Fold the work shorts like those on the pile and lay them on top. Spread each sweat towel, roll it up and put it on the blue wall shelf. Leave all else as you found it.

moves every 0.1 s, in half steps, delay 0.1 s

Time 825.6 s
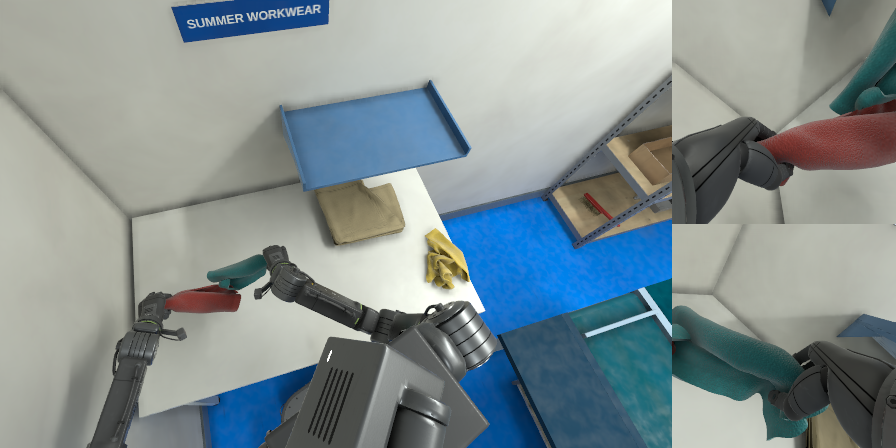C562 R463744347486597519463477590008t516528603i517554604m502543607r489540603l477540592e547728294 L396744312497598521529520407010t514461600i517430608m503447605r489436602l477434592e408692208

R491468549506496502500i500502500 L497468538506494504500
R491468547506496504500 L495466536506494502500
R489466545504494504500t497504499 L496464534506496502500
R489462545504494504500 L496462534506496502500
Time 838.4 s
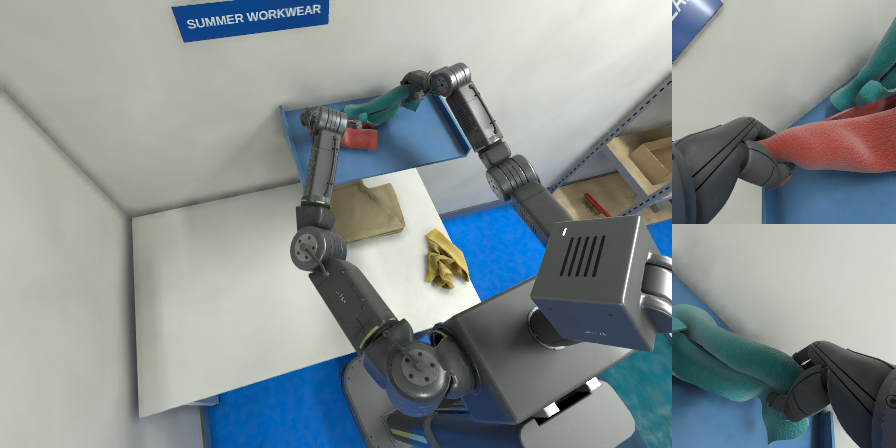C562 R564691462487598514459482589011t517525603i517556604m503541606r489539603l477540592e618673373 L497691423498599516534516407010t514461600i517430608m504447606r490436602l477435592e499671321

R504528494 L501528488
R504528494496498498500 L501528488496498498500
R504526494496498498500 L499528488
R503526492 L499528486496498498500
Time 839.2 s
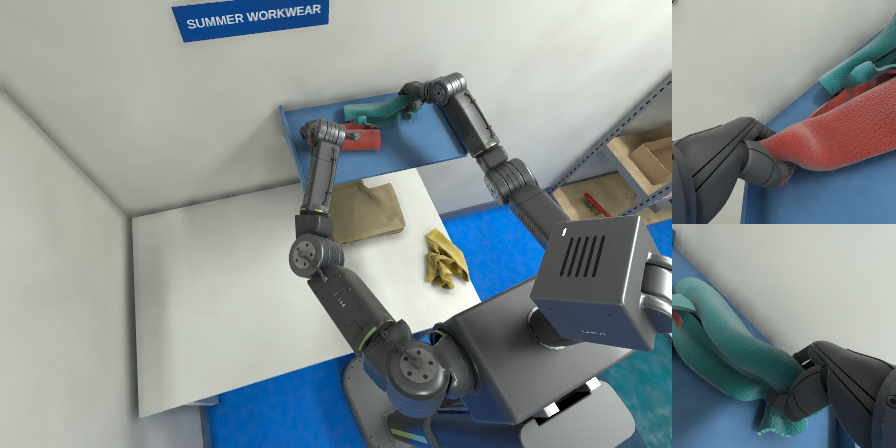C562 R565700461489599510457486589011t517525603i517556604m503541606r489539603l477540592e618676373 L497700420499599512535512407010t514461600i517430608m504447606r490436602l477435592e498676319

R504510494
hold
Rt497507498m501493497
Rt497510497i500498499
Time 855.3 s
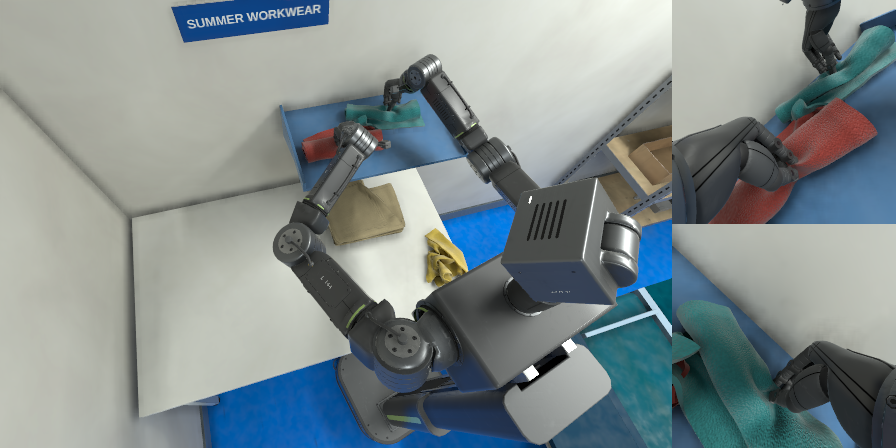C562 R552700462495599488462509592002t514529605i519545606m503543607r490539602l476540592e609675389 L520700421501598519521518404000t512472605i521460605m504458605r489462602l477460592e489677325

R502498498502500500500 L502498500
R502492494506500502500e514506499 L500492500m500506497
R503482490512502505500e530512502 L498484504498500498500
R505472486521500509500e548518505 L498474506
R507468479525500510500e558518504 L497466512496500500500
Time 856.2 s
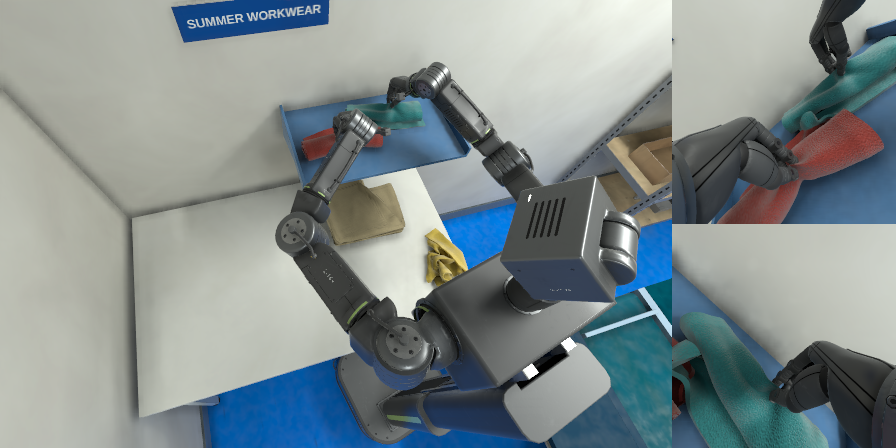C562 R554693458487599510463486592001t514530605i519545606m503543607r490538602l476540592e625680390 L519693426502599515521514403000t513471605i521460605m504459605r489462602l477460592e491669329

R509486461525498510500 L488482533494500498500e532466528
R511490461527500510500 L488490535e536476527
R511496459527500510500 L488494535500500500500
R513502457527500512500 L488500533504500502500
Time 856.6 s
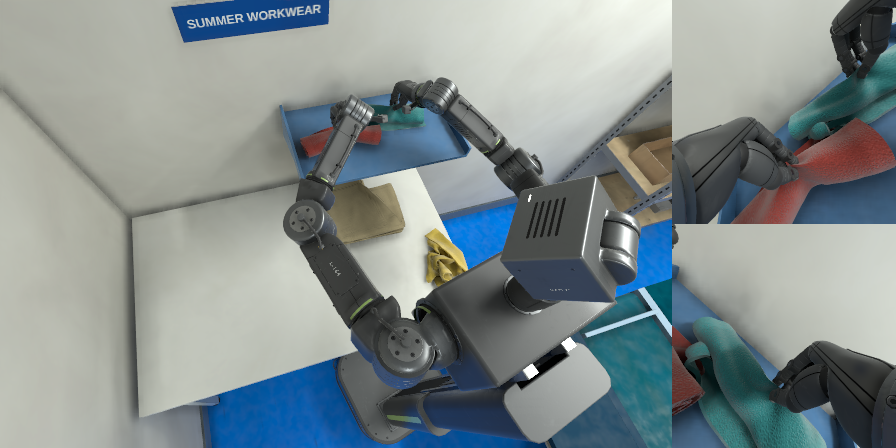C562 R555691453481595525464470588001t514530605i519545606m503543607r490538602l476540592e634685388 L517691432503599512521511403000t513471605i521460605m504459605r489462602l477460592e496664333

R513506453525500512500 L488504533506500502500
R513512453525500510500 L488510531
R513516453525500510500 L490514531
R511520457525498510500e532544466 L490516525
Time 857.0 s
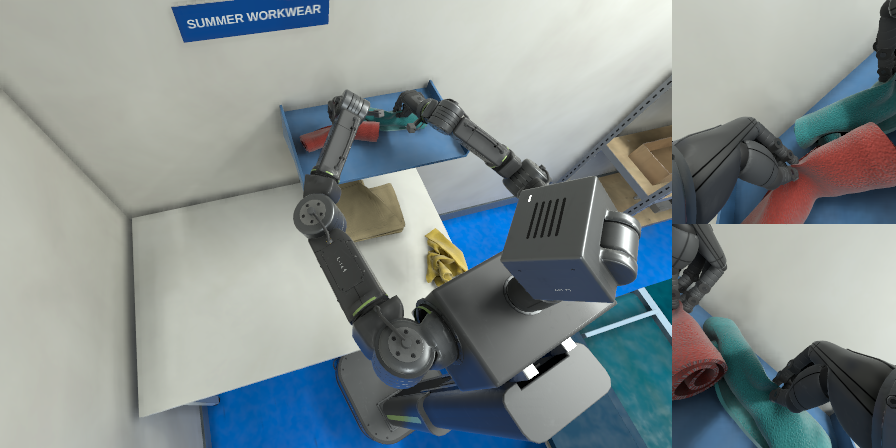C562 R557693446475589538466455583001t514531605i519545606m503543607r490538602l476540592e642692383 L516693438503599514521513403000t513471605i521460605m504459605r489462602l477460592e501663336

R509522463521498509500 L491516519
R506520471514500505500 L495514510
R503512484508500503500
R499504490 L498504498502498502500
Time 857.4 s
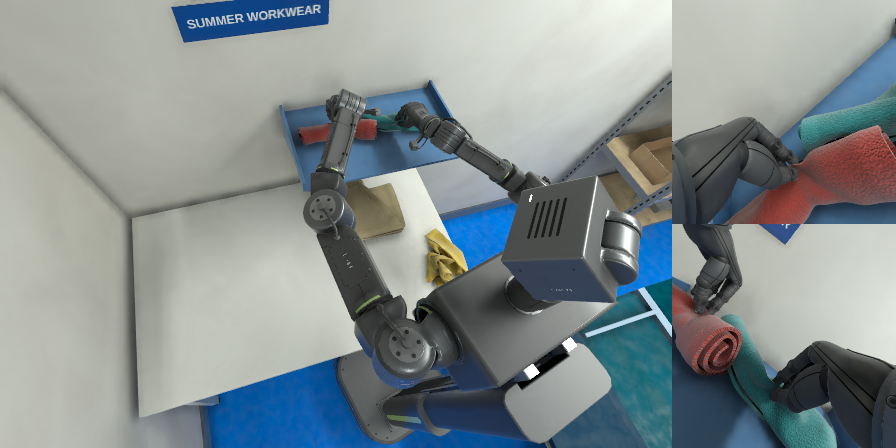C562 R559696442471584546468446578001t514531605i519545606m503544607r490538602l476540592e646697379 L515695441502599514521513403000t513471605i521460605m504459605r489462602l477460592e505663338

hold
L500500496502500500500
L500498496
hold
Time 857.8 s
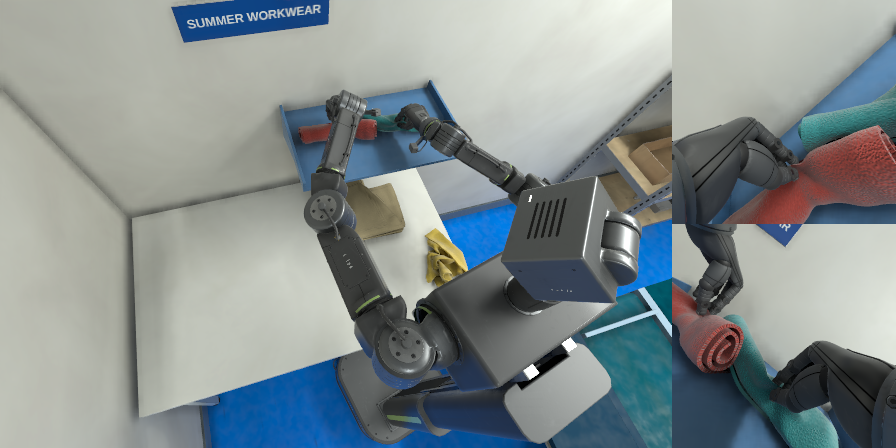C562 R559696442471584547468446577001t514531605i519545606m503544607r490538602l476540592e647697378 L515695442502599515521514403000t513471605i521460605m504459605r489462602l477460592e505663338

hold
hold
hold
hold
R498500498
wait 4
R499502492498500498500t500516494i498490496m500494496r499502501l500502500 L498500500t502482493i496507497m500503498r500498500l500498500
R501504488494500498500t499504498i498500499m500503499r499511501l498508501 L498498504502500500500t501493497i497498500m500494500r500492500l498492501
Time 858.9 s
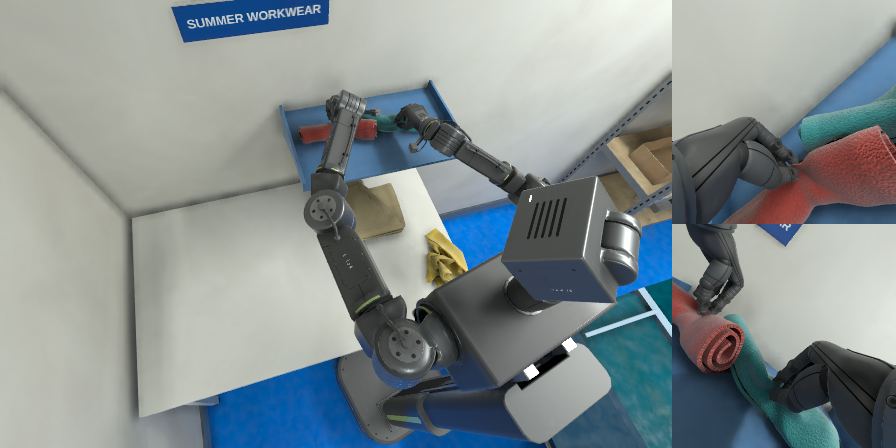C562 R558696442471584547468446578001t514531605i519545606m503544607r490538602l476540592e646697378 L514695442502599515521514403000t512471605i521460605m504459605r489462602l477460592e505663338

R503506488492500497500t499491499i499514500m500512498r499518501l499517501 L498498504504500502500t500506499i498484501m500487500r498481501l499481500e508488505
R503506488492500497500t499486500i499516500m501515499r500517500l500522500 L498498504t501511500i500480501m500485500r499480500l500480500e506488502
R503504490492500497500t499485500i499514498m501514499r501510499l502515499 L496498502504500502500t502513500i499479499m500485500r501486500e506492502
R501504488492500497500t499492501i500506499m500507500r501508499 L496498500504500500500t501511500i499490499m500491500r501492499l501493499e504496500
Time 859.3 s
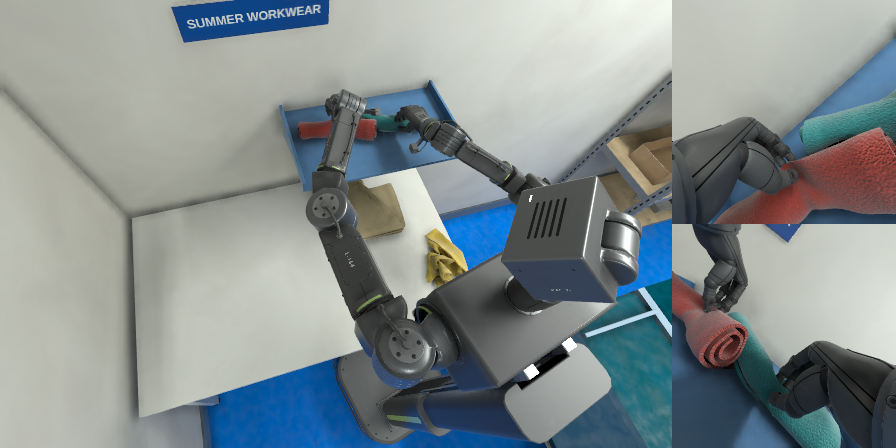C562 R559698440473586543467450580023t513522604i518559606m503557605r489556603l476559593e647697379 L514695443502599516521516404020t512478605i518445606m503445605r488443603l476441593e506662339

R503502490492500497500t500498500i500501499 L498498500506500500500t501507499m500496500l501498499
R503504488492500497500r500503500 Li500501500
R501502492494500496500i500499500 L498498496504500502500
R500500494492500497500 L500500494504500502500t500501500
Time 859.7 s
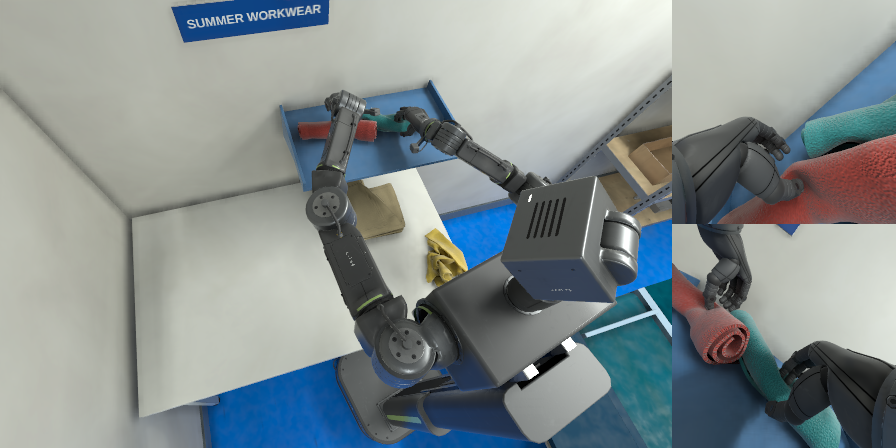C562 R560699439474588539466454582031t513517604i518562605m503561605r490561602l477563592e647696379 L514695444502598519521518404035t513486604i518439605m503439605r489438602l477437592e505662339

R500500496492500495500 L500500494504500502500t500500501
R500498496492500497500 L500498494504500500500t500499501
R500490496496500498500 L500490494506500500500t500498501
R500480496500500500500 L501480492506500502500t500498500
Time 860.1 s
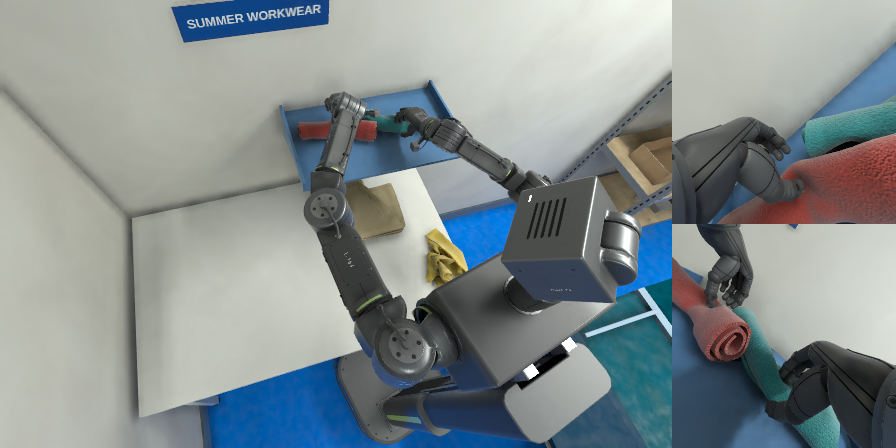C562 R560699438476591535465459584031t513518604i518561605m503561605r490561602l477563592e646696380 L514695444501598521521520404034t513486604i518439605m503439605r489438602l477437592e504662338

R500466494506500502500 L501468492508500501500t499497500
R500456494508500503500 L499456490510500503500
R502448496510500503500 L501452482512500503500
R504446498512500505500 L500452474512500503500
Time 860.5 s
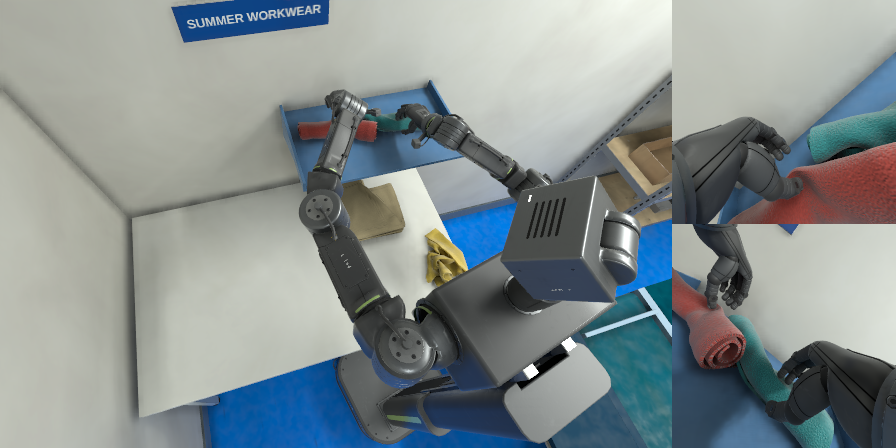C562 R560693438475589537466456583031t513518604i518561605m503561605r489561602l477563592e646694381 L514690444500597526521525405031t512483605i518439605m503439605r489438602l477437592e500661336

R506452498 L500462472510500501500
R506462496508500503500 L500470474
R504476496 L501482482504500500500
hold
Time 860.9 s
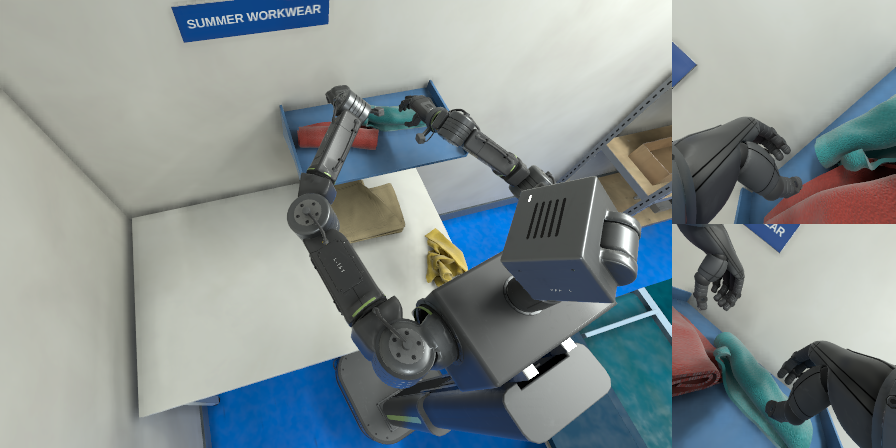C562 R561686438473587542467451580031t513518604i518561605m503561605r489561602l477563592e646693382 L514684440498595531521530407031t512482605i518439605m503439605r489438602l477437592e495661333

hold
hold
hold
hold
hold
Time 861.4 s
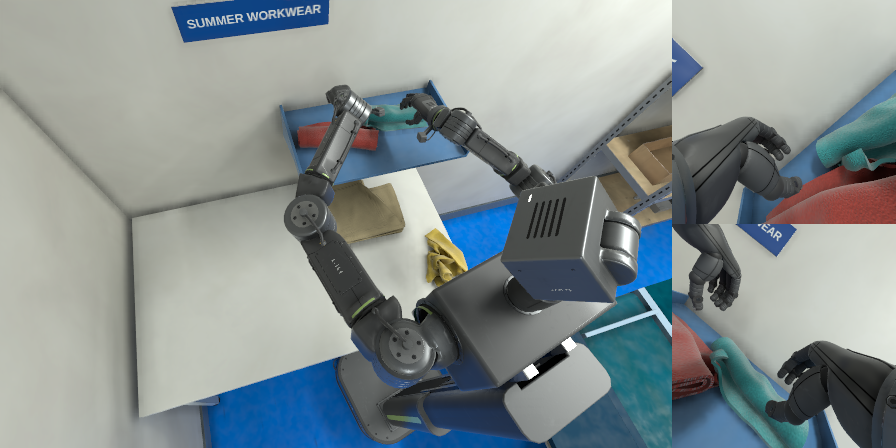C562 R561685439473586542467450580031t513518604i518561605m503561605r489561602l477563592e646692382 L514683440499595531521531407031t512482605i518439605m503439605r489438602l477437592e495661333

L498498494
hold
L498498496
hold
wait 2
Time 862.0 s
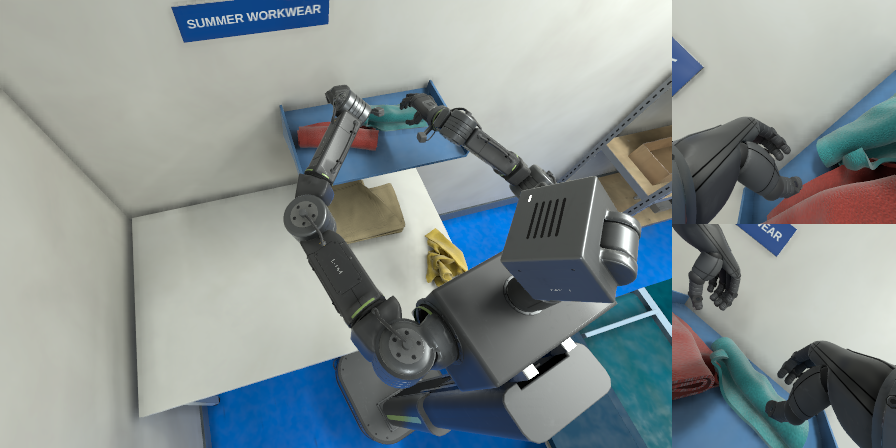C562 R561685439473586542467450580031t513518604i518561605m503561605r489561602l477563592e646692382 L514683440499595531521531407031t512482605i518439605m503439605r489438602l477437592e495661333

R496498500t500494500i500506500m500506500r500506500l500506500 L496500494t500506500i500494500m500494500r500495500l500494500
R492498505t500488500i500512500m500511500r500512500l500512500 L489500491498502500500t500511500i500489500m500489500r500489500l500488500
R487498509498502498500t500484500i500516500m500516500r500516500l500515498 L483500487494502500500t500516500i500484500m500484500r500485500l500486499
R483498513496502496500t500482500i500517500m500517500r500517500l500514496 L479502485492504499500t500518500i500483500m500483500r500483500l500487497
R479498516494504496500t500482499i500514500m500518500r500516500l500510496 L475502484490504499500t500518499i500483499m500483500r500484500l500489495
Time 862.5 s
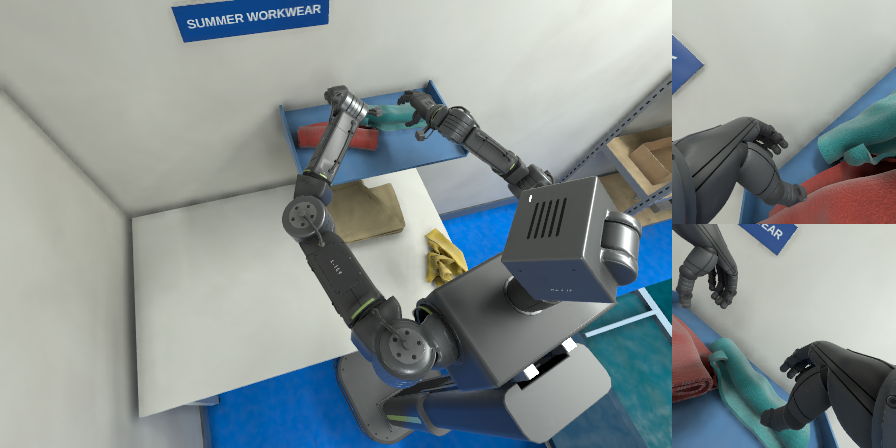C562 R559685440474587542467451581064t513501605i518578606m503578606r489578602l477579590e644692383 L512683439499596529520528406064t512498605i518422606m503422605r489422602l476422590e494661332

R479498518494504496500r500510500l500508496 L475504482490506499500m500488500l500491496
R479498518494504496500i500506499r500506500l500506497e469486514 L475506482490506499500r500493500l500494497
R479498518494504496500r500503500 L477508484490506499500
R481498517494504496500 L479508485490504499500
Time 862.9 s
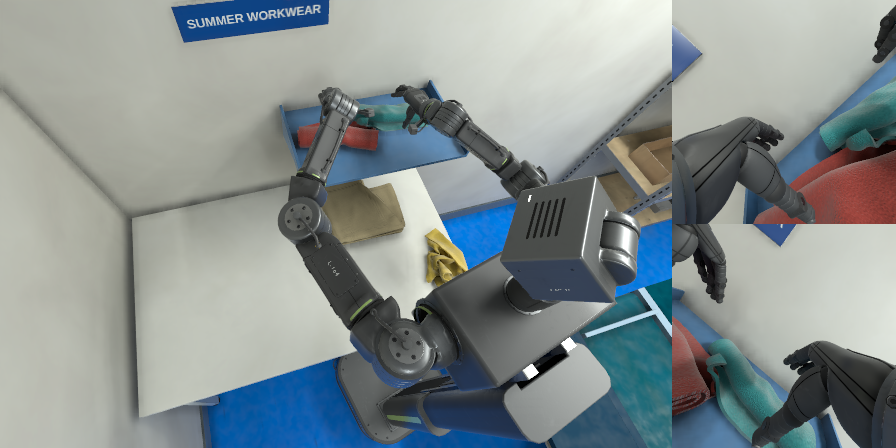C562 R556685444477589539468456584081t513490603i518588605m503590606r489590602l477588586e638690385 L508685436501597523517523404081t512510603i518411604m503411605r489410602l477413586e492661331

R481498517492504497500 L481508487490504499500l500499499
R481500515492504497500 L483510489490504501500
R483500513492504497500 L485512489488506501500
R485502511492504497500 L489512491488506499500
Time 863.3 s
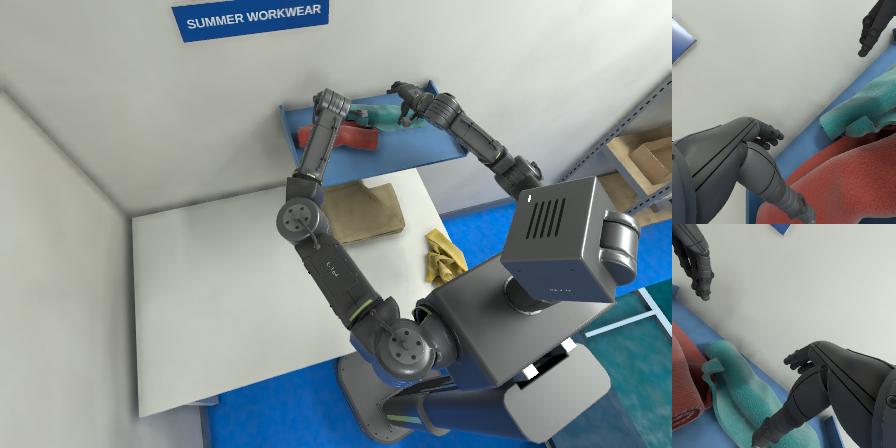C562 R553686447479592535469460586081t513489603i518588605m503590605r489590602l477588586e633688386 L505687435501599517514517402081t512510603i518411604m503411605r489410602l477415587e492660331

R489504509492504495500 L491512491488506499500
R490508507492504497500 L493514492490504499500
R492514505492506497500 L493516492490504499500
R494518502492506497500 L493520492490504499500
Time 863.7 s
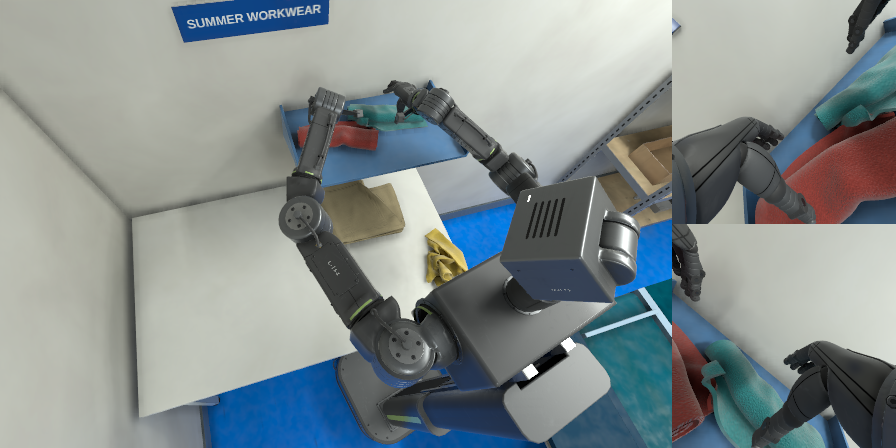C562 R551687449482594530470466589081t513489603i518588605m503590605r489590602l477588586e629687387 L503689434502599510511510401081t512510603i518411604m503411605r489410602l477415587e493660332

R494522502492504497500 L493522492488504499500
R496524502492504497500 L496524494488504499500
R498526502492504497500 L498524494490504499500
R498526502492504497500 L498524494490504499500
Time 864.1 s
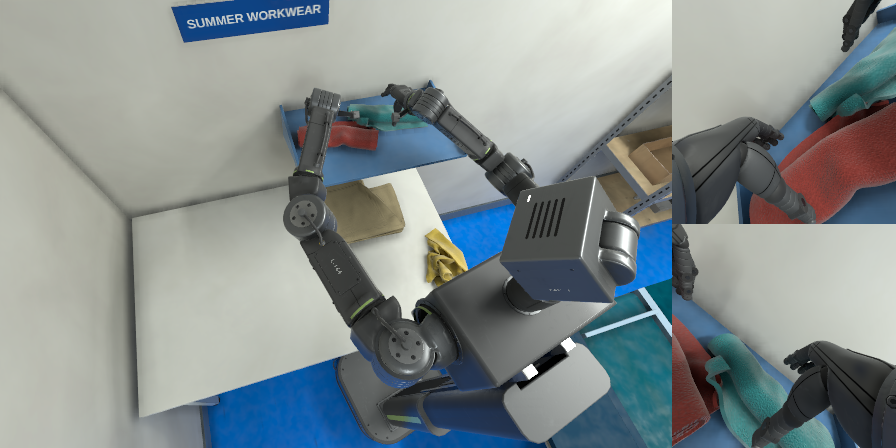C562 R550692449485595526472471591081t513489603i518588605m503590605r489590602l477588586e627687387 L502694433503600504509503400081t512510603i518411604m503411605r489410602l477415587e496660334

R498526502492502499500 L499526492490502501500
R498524502492502499500 L499528492492502501500
R498524502492500499500 L499528492494500500500
R498526502494500498500 L499528490496500500500
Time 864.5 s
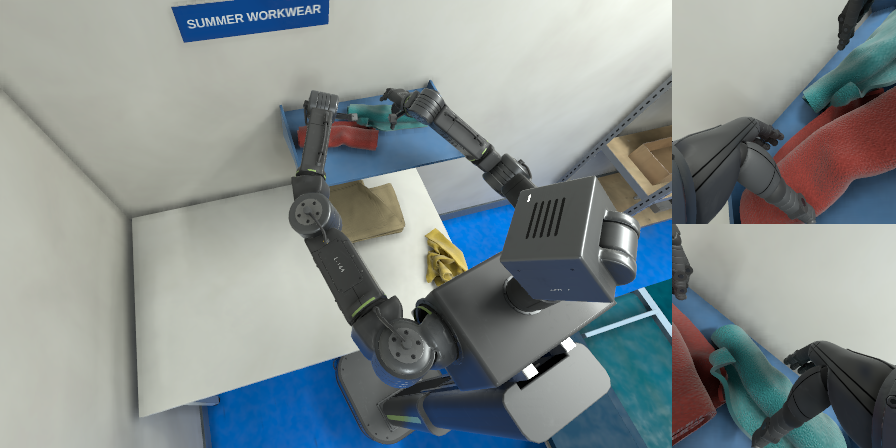C562 R550696450486597521473476593081t513489603i518588605m503590605r489590602l477588586e626688387 L502698433504600499508498400081t512510603i518411604m503411605r489410602l477415587e498661335

R498524502496500498500 L501526488496500500500
R498522502 L501522488
R498516500 L501516488
hold
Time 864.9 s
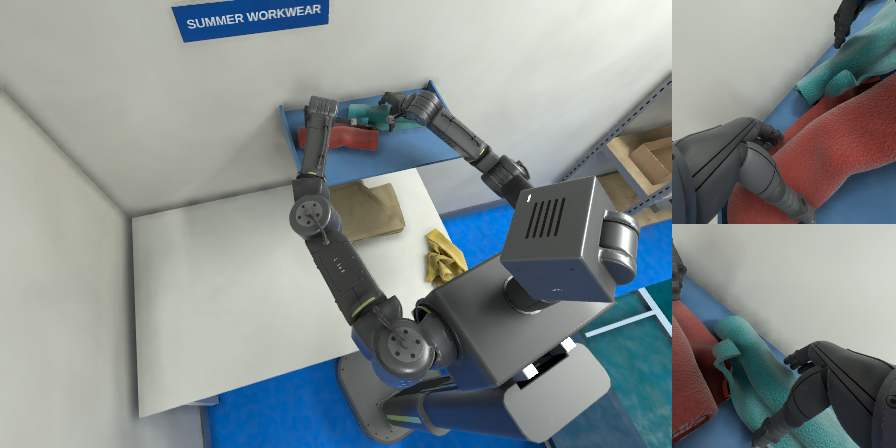C562 R550700451487597519472478593081t513489603i518588605m503590605r489590602l477588586e625689386 L502702432503600497508497400081t512510603i518411604m503410605r489410602l477415587e498663334

R500504498
hold
hold
hold
Lm500503501
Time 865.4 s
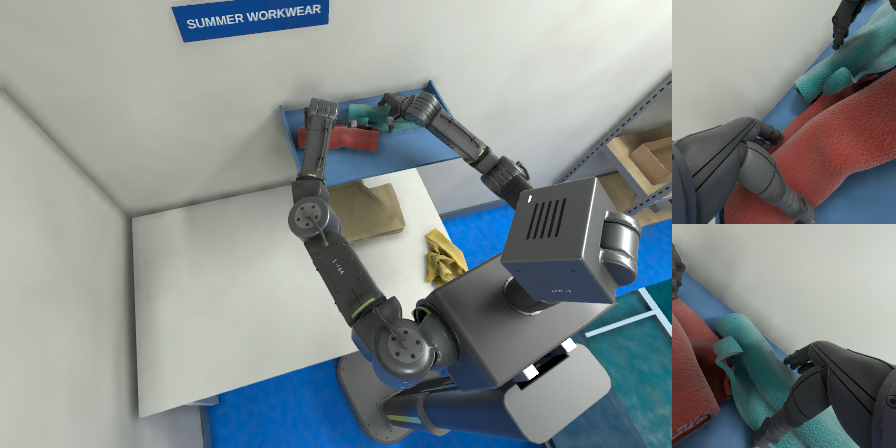C562 R550701451487597519472478593081t513490603i518588605m503590605r489590602l477588586e625689386 L502702431503600497508497400081t512510603i518411604m504410605r489410602l477415587e497664334

hold
hold
hold
Lm501504501
hold
hold
Rt500501500
Lm500504501
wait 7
Rt500501500
Rt500502500
Rt500503500 Lm499504501
Rt500501501
Rt500498501
Rt500497500
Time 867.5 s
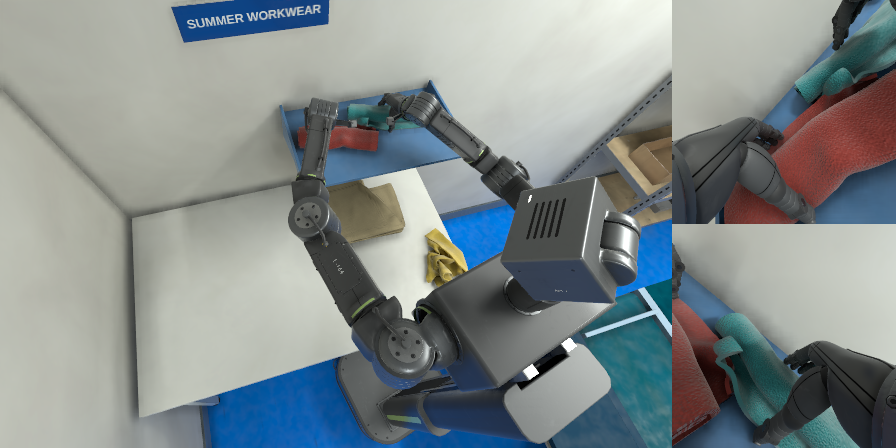C562 R550701451487597519472478593081t513491604i518588605m503590605r489590602l477588586e625689386 L502702431503600498508497400081t512510603i518411604m503411605r489410602l477415587e497664334

hold
hold
hold
hold
Lm500503500
hold
hold
hold
hold
Lm501502501
hold
hold
Lm500501501
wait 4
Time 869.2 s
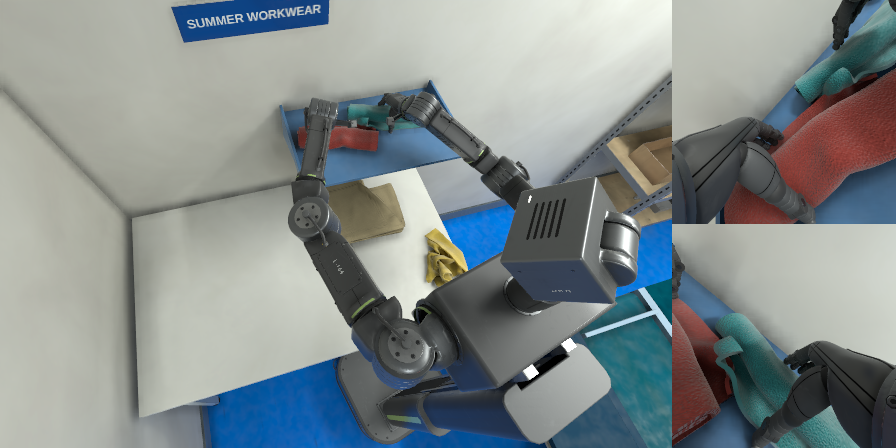C562 R550701451487597520472478593081t513489603i518588605m503590605r489590602l477588586e625689386 L502702431503600498508497400081t512510603i518411604m503411606r489410602l477415587e497664334

hold
hold
Lm500501501
hold
hold
L500504496
hold
Lm501500500
Lm501500500
Lm500499500
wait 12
Lm499499500
hold
hold
hold
hold
hold
hold
Lm500501500
hold
hold
hold
hold
hold
Lm500501501
hold
hold
Lm501501501
hold
hold
hold
hold
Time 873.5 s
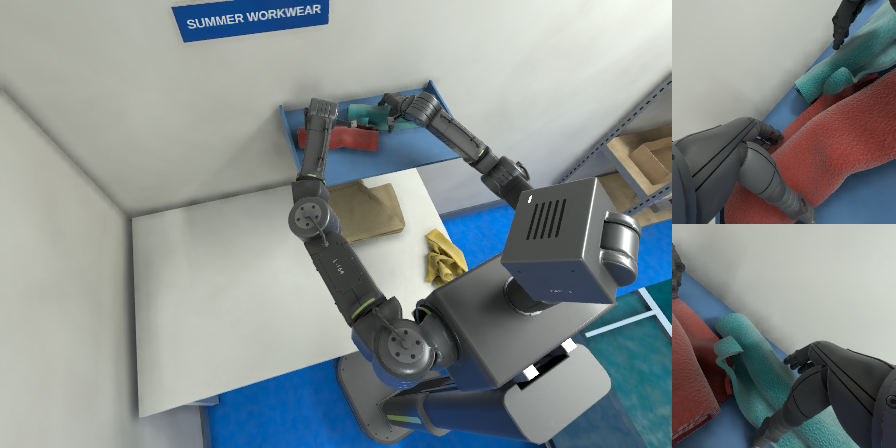C562 R550701451487597520472478593081t513489603i518588605m503590605r489590602l477588586e625689386 L502703431503600498508497400081t512510603i518411604m503410605r489410602l477414587e497664334

Lm500502501
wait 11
Lm500502500
hold
hold
hold
Lm500502501
Rt500502501i500498501m500498500r500498500l500498501 Lt500494501i500504501m500504501r500503500l500502501
R500500498t500508502i500495501m500492500r500492500l500494503 Lt500491501i500507501m500509500r500508500l500504502
R500502498498500500500t500510502m500489500r500489500l500492504 Li500507501m500511500r500510500l500505502
R500502500496500498500t500505501i500496500m500496500r500496500 L499502492t500495500i500506500m500506500r500504500
R498502502496500498500i500496500m500496500r500497500l500500501 L499502490t500498500i500501500m500501501r500505500l499501501
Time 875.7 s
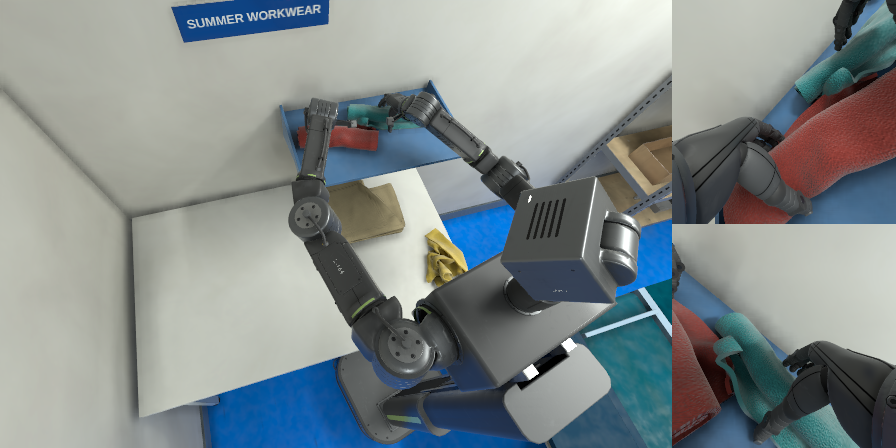C562 R550701451487597519472478594073t513496605i518583606m503581605r489581602l477581589e625689386 L502703431503600498508497400072t512502604i518418605m503417604r489418602l478421590e497664334

R498502504496500498500i500496500r500498500l500499500 L499502486t500493501i500504501m500502501r500506500l499501501
R496502506496500498500 L501502486t501488501i500506501m500505501l499502501
R497502508t500502500 L501502484t501486501i500508501m500506501l500502501e492500495
R495502512496500498500 L501504482m500505500e487498493
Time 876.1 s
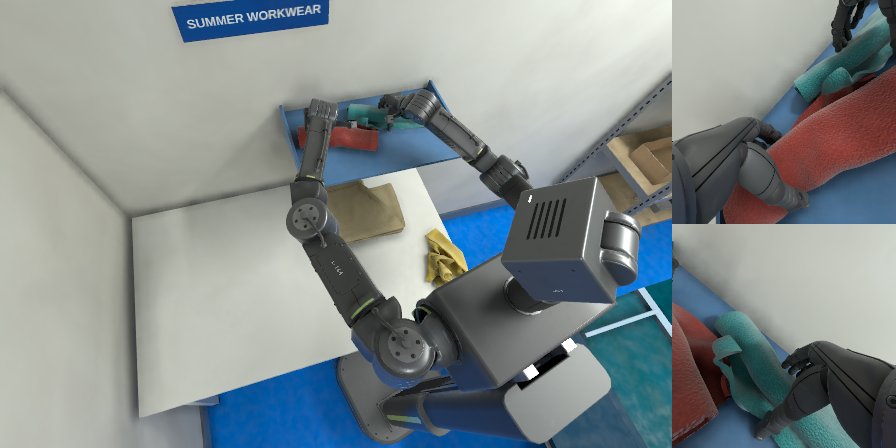C562 R549701452488598516472481594071t513496605i518579606m503579605r489579602l477577591e623688387 L502702430503600498508497400060t513493605i518422606m503419605r489424602l477423591e495664333

R495502514t500504500 L501504480t500496499i500504500m500504500r500503500l500502500
R495502514496500500500t500501500r500498500l499501500 L501504480t500500499m500504500r500504500l500503500
R495500514t500506501i500497500m500498500r500495500l499498501 L501502480i500504499m500505500r500506500l500505500
R495500514498500498500t500511502i500495501m500496500r500495500 L501502480l500504500
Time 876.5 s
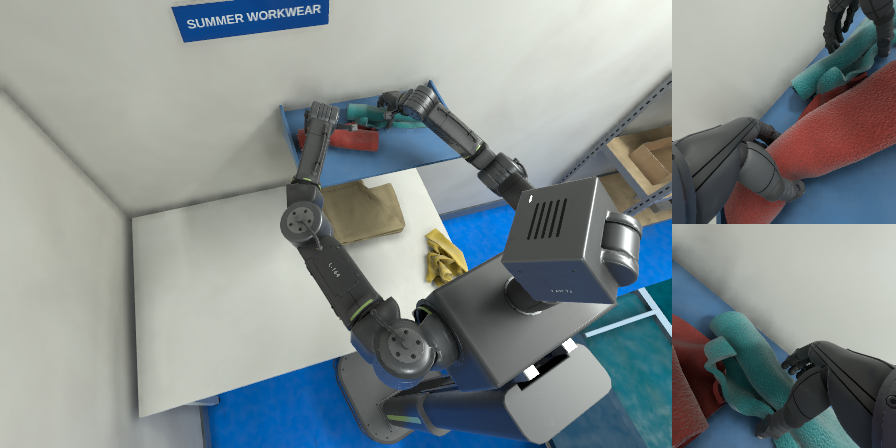C562 R549702454489598514472484595070t513496604i518579606m503579605r489578602l477577591e621686387 L503702428503600498508497400051t513487605i518426606m503423605r489427602l477427591e492665331

R495500514498500498500t500513501i500494500r500496500 L501502480t500501500m500504501r500504500l500503500
R495502512496500498500m500497500 L501502480i500502500m500503500r500504500l500503500
R497502508t500507500i500497500r500498500l500499500 L501502484m500503500
R498500504i500498500m500497500r500497500l500497500
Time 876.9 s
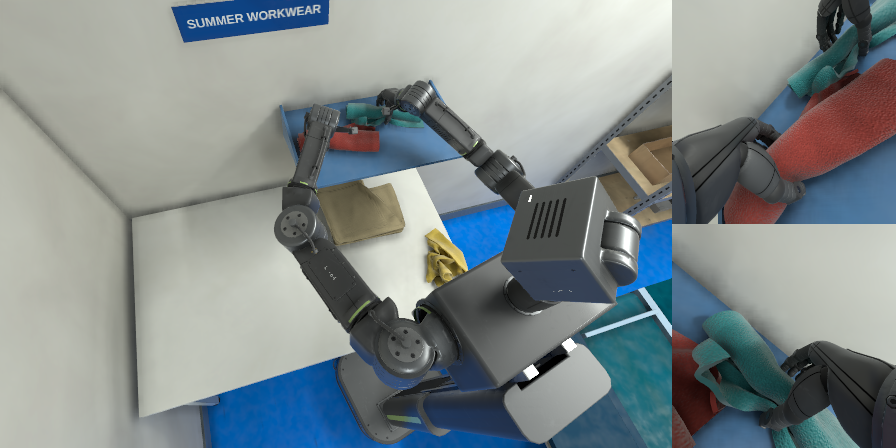C562 R548702457490599511472486595054t513507606i518572606m503575605r489573602l476575592e618684388 L503702425503600498508497400049t513489605i518428605m503427605r489432602l477431591e489665329

Rt500501500r500496500l500496500 Ll500501500
Rt500498499i500500499 Lr500501500
Rt500497499r500498500l500498500
Rm500499500r500497500l500498500
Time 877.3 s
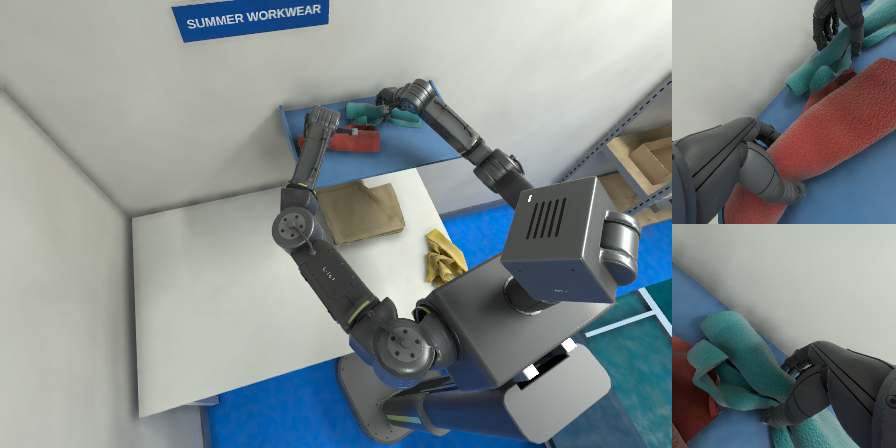C562 R547702458490599511472486595052t513508605i518571605m503572605r490569602l477571592e618684388 L503703425503600497508497400048t513489605i518428605m503428605r489433602l477432591e489665328

Rt500499499i500499500m500498499r500496500l500497500 L500502494
Rm500498500
R502498498i500498500m500498500l500498500
Rt500501500i500498500m500497500r500498500l500498500
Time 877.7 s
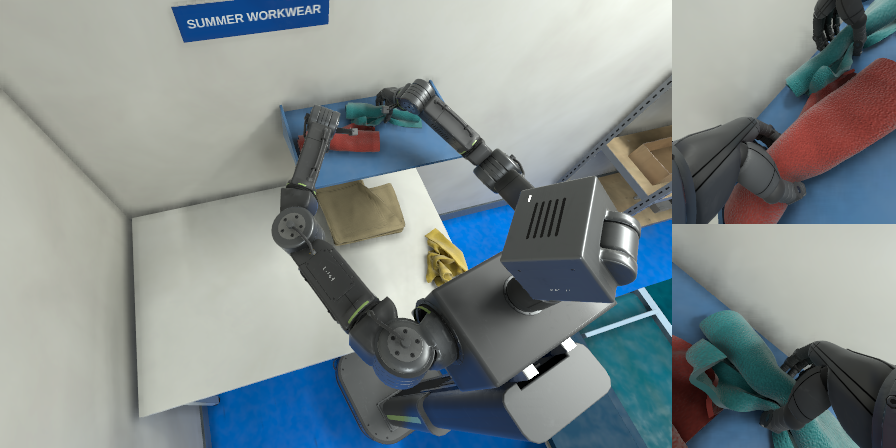C562 R548702458489599511472486595051t513506604i518569605m503569605r490565602l477566592e618684388 L503703425503600497508497400048t513489605i518429605m503428605r489433602l477432591e489665328

Rr500498500l500498500
Rt500502500r500498500l500498500
Ri500499500r500498500
Rm500499500l500499500
Ri500498500m500498500l500499500
R500500498i500500501m500500501r500501500l500501500 L500502494t499501500i500500501r500499500l500499500
R500500500t499495501i500506501m500507501r500509501l500506500 L501502490t499507501i500495501m500495501r500493501l500496500
R500498502t499489501i500514501m500514501r500517500l500514498 L501502488t500514501i500489501m500489501r500485500l500487498
R498498504502500500500t500488500i500515499m500516499r500517500l501516497 L501502488t500515499i500488499m500488500r500483499l500486497
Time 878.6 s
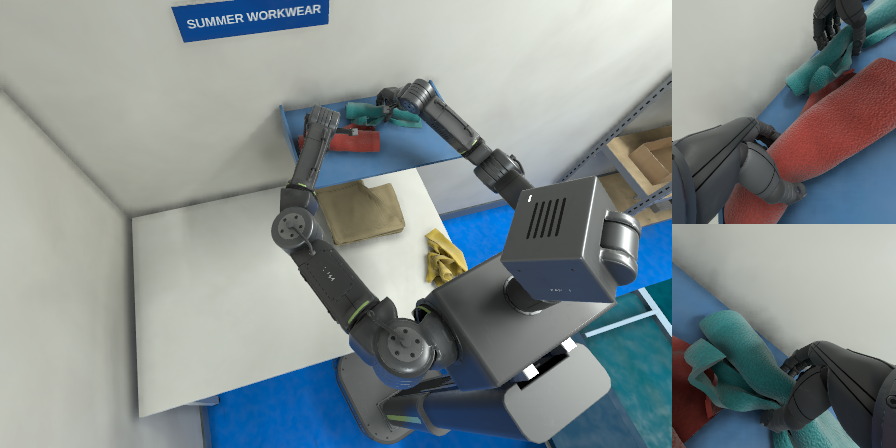C562 R548702458489599511472486595055t513504605i518572606m503572606r490568603l476569592e618684388 L503702424503600497508497400055t512493605i518425606m503426605r489429603l477429592e488666328

R498498506t500490499r500514499 L501502488t500510499i500491499m500489500
R497498508i500504499 L501502490t500505499i500495498m500493499l500495497
R498496506t500496499l499504498 L501502488m500495500
R498496506t500499500 L501502488
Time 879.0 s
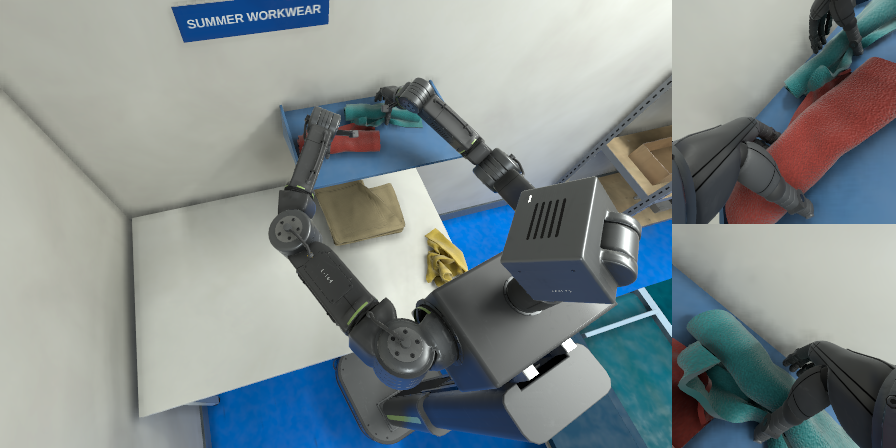C562 R547702459490599512472486595080t513492604i518585605m503585605r490585602l477582589e617683388 L503702423503600497508497400079t512506604i518415606m504413605r489415602l477417589e487666327

R498496504502500502500t500501500 L501500488
Li500497498m499500500
Li500497498m500502500
Li500497498m500503500
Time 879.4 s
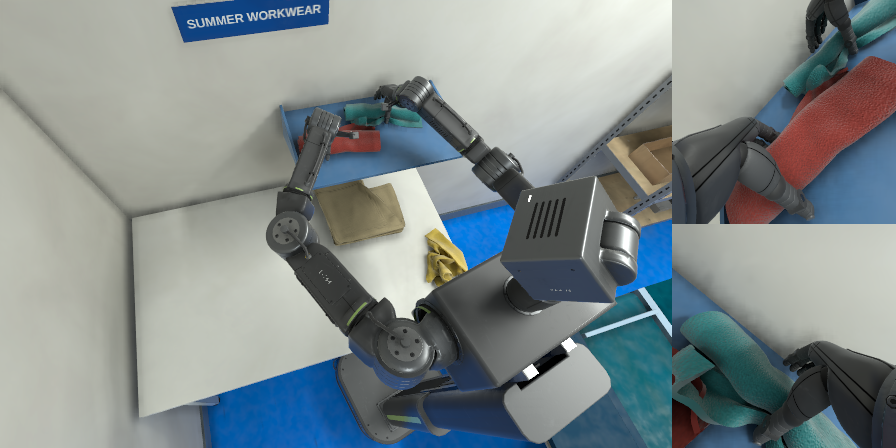C562 R547702461489599513472485595080t513493604i518585605m503585605r490586602l476585587e617683388 L503702421503600497508497400081t513507604i518415605m503411605r489414602l477418589e486666326

R502492496502500500500 L500496496500500500500i500497498m500503501
R502482496504500502500 L500484496504500500500i500497498m500504501
R502470494508500501500 L500470496510500499500i500496497
R503456492512500503500 L500452494518498501500i500498498
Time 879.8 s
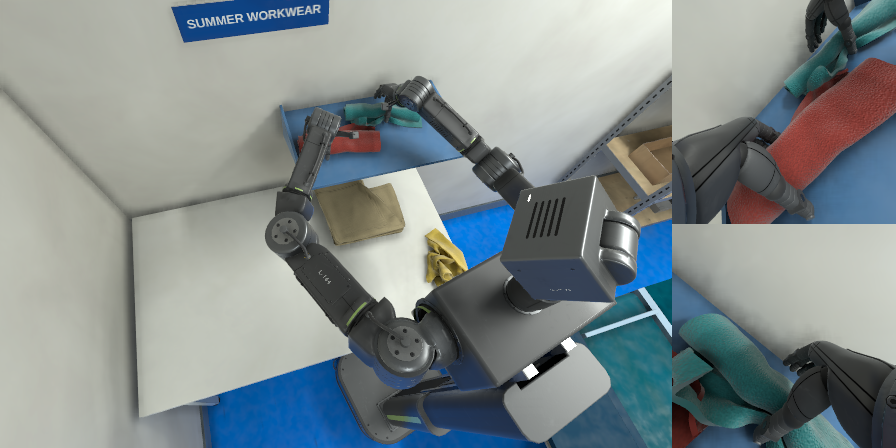C562 R547699461488598515472483594080t513493604i518585605m503585605r490586602l476585587e617683388 L503701422503600499508499400080t513507604i517413605m503415605r489414602l477418589e485666325

R505446488516498505500 L499444492522498502500i500501500
R511444483521498507500 L499442488526498502500
R515446479523496508500e536504501 L497446484528496502500m500499500
R520450474525496508500e542506501 L495450482528496502500
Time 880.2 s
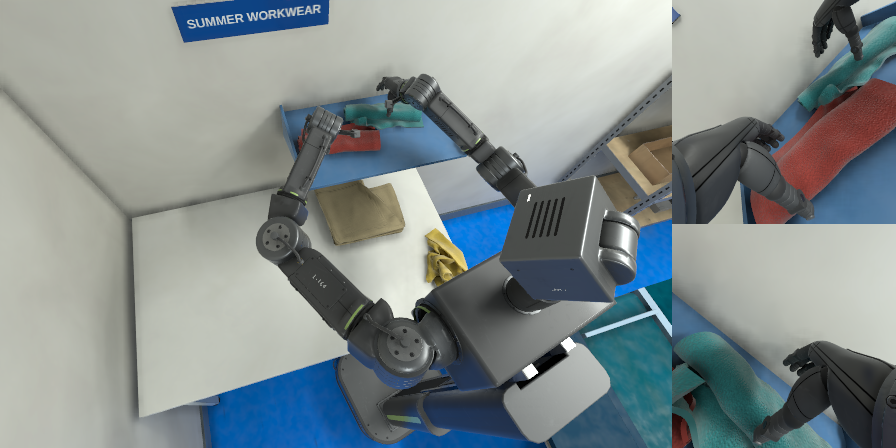C562 R548691459485596525472472592080t513493604i518585605m503585605r490586602l476585587e621683388 L503691421502599513509513401079t513507604i517414605m503415606r489414602l477417589e480665321

R520458474523496506500 L495458480526496502500
R520466476518496505500 L495468480522498502500
R517476483512498503500 L495478484516498501500
L497488488
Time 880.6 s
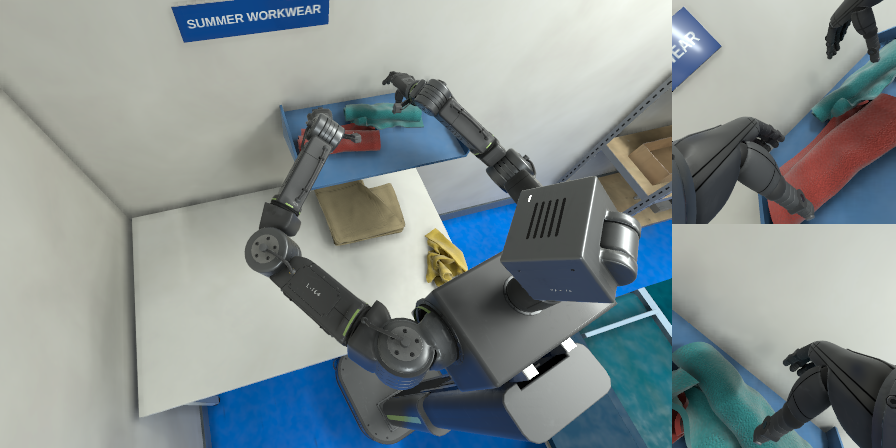C562 R551685456481592535471461587080t513493604i518585605m503585605r490586602l476585587e628685388 L501686419500596526511526404079t513507604i517414605m503414606r489414602l477417589e476666316

hold
hold
hold
R500498496
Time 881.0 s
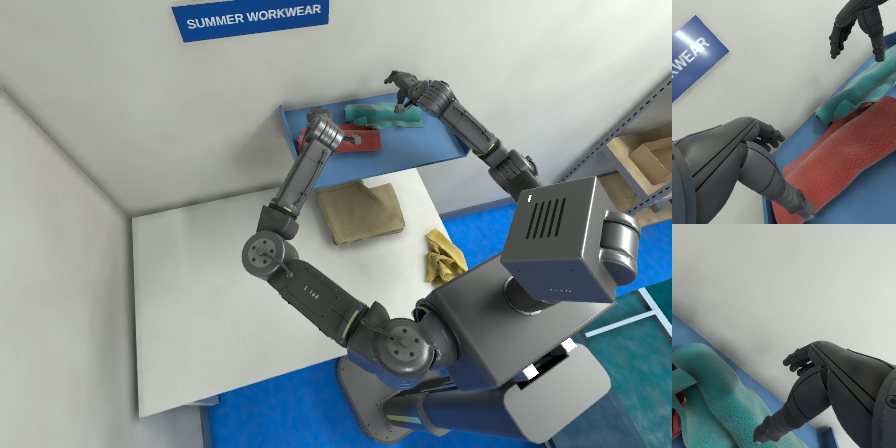C562 R552684456481591536471460587080t513493604i518585605m503585605r490586602l476585587e629685388 L501685418501596528511528405079t513507604i517414605m503414606r489414602l477417589e475666315

hold
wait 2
L502500500
hold
hold
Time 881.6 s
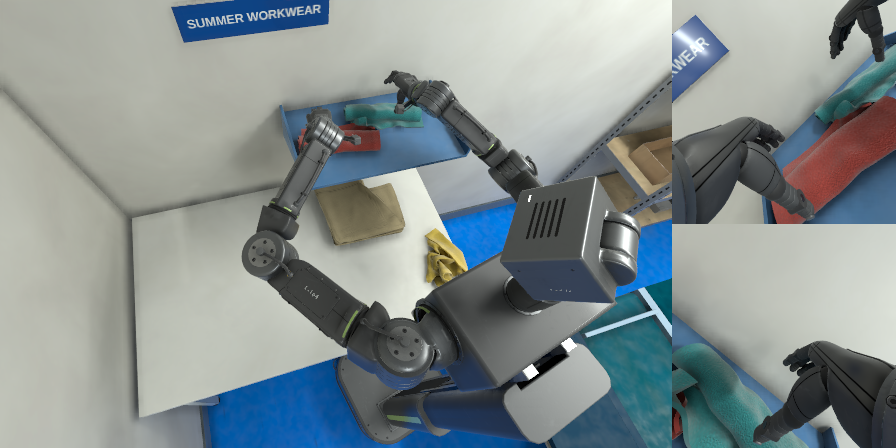C562 R552684455481591536471460587080t513493604i518585605m503585605r490586602l476585587e629685388 L501685418501596528511528405079t513507604i517414605m503414606r489414602l477417589e475666315

hold
hold
R501498486504498502500t500507500i500494500m500494500r500496500l500499500 L503498490502500500500t500495500i500506500m500504500r500506500l500505502
R502498474508498503500t500513500i500489500m500489500r500490500l501495503 L505498482504502500500t500490500i500512500m500510500r500511500l500510503
R503500456515496507500t500513500i500489500m500487500r500489500l501494503 L508496471506502502500t500489500i500512500m500511500r500513500l500512502e484502479
